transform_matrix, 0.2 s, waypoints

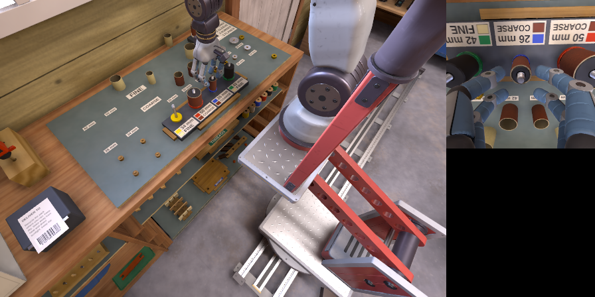R 662 40 910, 0 0 -100, 1 100 0, 40, tips 19 -28 146, 18 28 147, -18 27 146, -18 -27 146. Base. Camera 228 465 1444, 32 -38 -87, -75 -66 1
matrix: -1.000 0.009 -0.001 0.662 0.009 1.000 -0.001 0.040 0.001 -0.001 -1.000 0.910; gripper: 0.040; thumb: 0.019 -0.028 0.146; index: 0.018 0.028 0.147; middle: -0.018 0.027 0.146; ring: -0.018 -0.027 0.146
base: 0.000 0.000 0.000

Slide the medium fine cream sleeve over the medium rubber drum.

matrix: -0.999 0.035 -0.001 0.669 0.035 0.999 0.008 0.046 0.001 0.008 -1.000 0.939; ring: -0.018 -0.028 0.146
